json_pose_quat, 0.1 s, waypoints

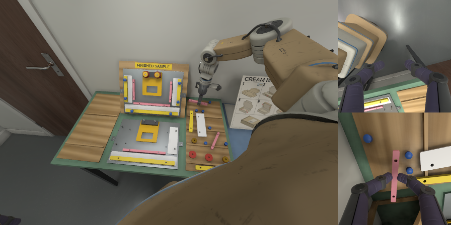R 400 -500 58, 1 0 -100, -59 81 -1, 6, tips 0 -11 145, 0 11 146. L 296 300 150, 0 1 -100, 83 55 0, 37, tips 0 27 146, 0 -27 146. Base. Head -36 52. Camera 79 -45 631, 50 -36 -79, -59 -81 0
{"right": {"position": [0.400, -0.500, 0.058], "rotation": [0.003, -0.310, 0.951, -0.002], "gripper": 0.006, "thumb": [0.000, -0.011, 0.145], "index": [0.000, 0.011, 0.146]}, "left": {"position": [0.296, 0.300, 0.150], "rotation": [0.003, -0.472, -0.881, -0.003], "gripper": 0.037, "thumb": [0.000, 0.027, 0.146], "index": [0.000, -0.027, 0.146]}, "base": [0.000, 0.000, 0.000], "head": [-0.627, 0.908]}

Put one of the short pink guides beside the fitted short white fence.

{"right": {"position": [0.319, -0.442, 0.067], "rotation": [0.003, -0.537, 0.844, 0.000], "gripper": 0.000, "thumb": [0.000, -0.004, 0.142], "index": [0.000, -0.001, 0.141]}, "left": {"position": [0.295, 0.300, 0.150], "rotation": [0.002, -0.472, -0.881, -0.002], "gripper": 0.038}, "base": [0.000, 0.000, 0.001], "head": [-0.623, 0.908]}
